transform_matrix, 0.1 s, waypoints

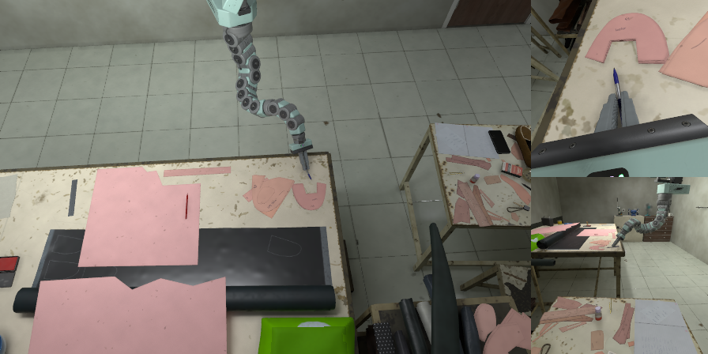R 776 111 88, 66 -1 -75, -2 -100 0, 9. Base. Camera 1708 -473 1797, -48 18 -86, 38 93 -1
matrix: 0.752 -0.017 0.659 0.776 -0.010 -1.000 -0.014 0.111 0.659 0.004 -0.752 0.088; gripper: 0.009
base: 0.000 0.000 0.000

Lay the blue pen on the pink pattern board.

matrix: 0.755 -0.011 0.656 0.780 -0.008 -1.000 -0.008 0.112 0.656 0.001 -0.755 0.129; gripper: 0.000
base: 0.000 0.000 0.001
